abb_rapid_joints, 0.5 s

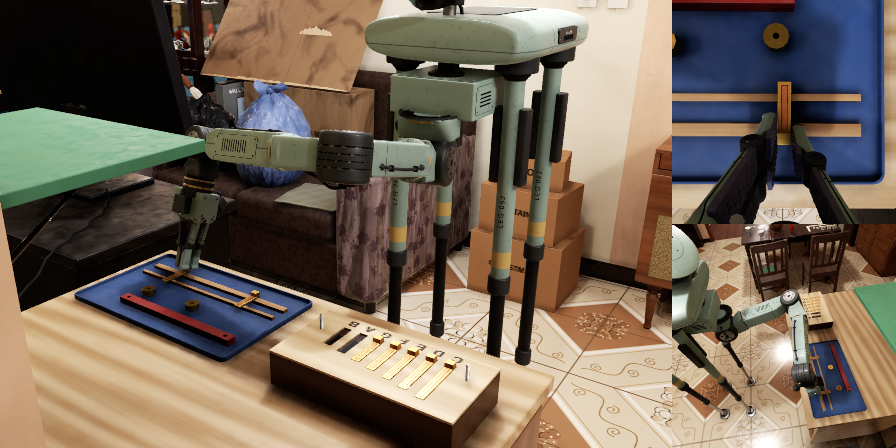R joints -10 104 92 109 -84 -87 -100, 642 -335 39, 33 0 -94, 0 -100 0, 13. Torso joints 616. Base. Camera 1513 684 612, -76 -55 -35, -59 81 0
MoveAbsJ [-9.9,104.3,91.9,108.9,-83.6,-86.6,-99.8], vmax, fine, tool0;
g_MoveTo 13.0;
Set_torso [616.0];
Set_base [0.0,0.0,0.0];

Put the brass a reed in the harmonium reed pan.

MoveAbsJ [-13.5,107.0,88.4,110.1,-87.2,-87.8,-97.5], vmax, fine, tool0;
g_MoveTo 0.2;
Set_base [0.0,-0.1,0.0];
